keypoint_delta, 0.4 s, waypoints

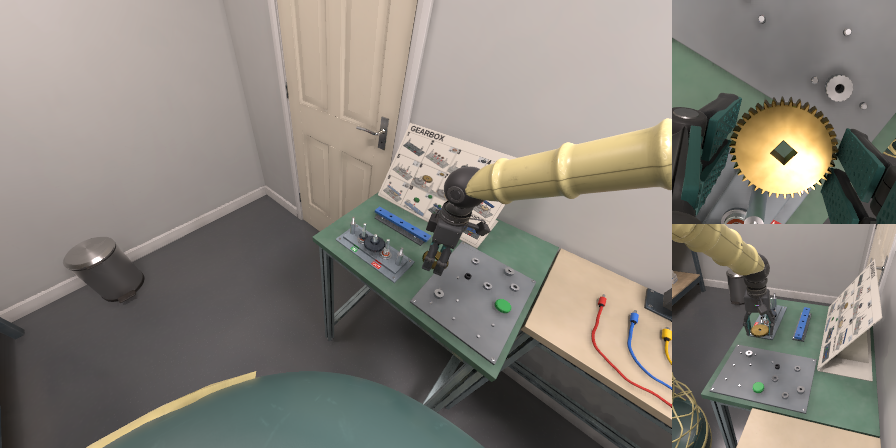R 273 540 439, 0 100 1, -49 1 -87, 68. Camera 640, 0 69 73, 100 0 0

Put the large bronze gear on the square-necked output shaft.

R388486578496499491500499511
